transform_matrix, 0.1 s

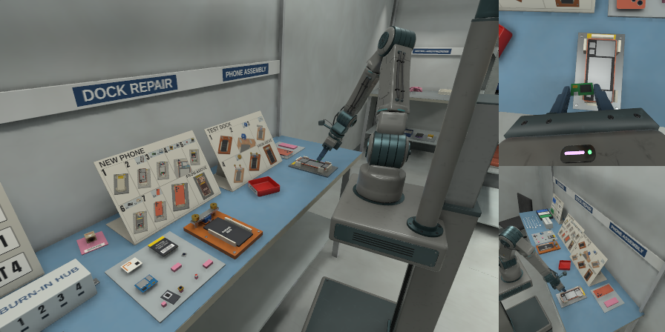R 343 -314 89, 43 1 -90, 0 -100 -1, 45. Camera 47 947 614, 44 -80 -42, -88 -48 -1
matrix: 0.903 -0.004 0.429 0.343 -0.009 -1.000 0.010 -0.314 0.429 -0.013 -0.903 0.089; gripper: 0.045

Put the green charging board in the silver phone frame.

matrix: 0.895 -0.126 0.428 0.323 -0.119 -0.992 -0.042 -0.356 0.429 -0.013 -0.903 0.080; gripper: 0.035
